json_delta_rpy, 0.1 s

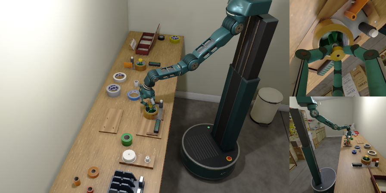R 622 62 107, -25 7 -97, -93 27 26, 28, tips 0 -23 153, 19 11 152, -19 11 153. Base. Camera 1043 1261 1290, -23 -72 -66, -96 29 1

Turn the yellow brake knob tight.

{"arm": {"rotation": {"roll": 0.1, "pitch": 0.0, "yaw": -12.2}, "grip": 0.07, "thumb": {"thumb_x": 0.0, "thumb_y": 1.0, "thumb_z": -0.8}, "index": {"index_x": -1.0, "index_y": -0.8, "index_z": -0.8}, "middle": {"middle_x": 1.0, "middle_y": -0.8, "middle_z": -0.8}}}
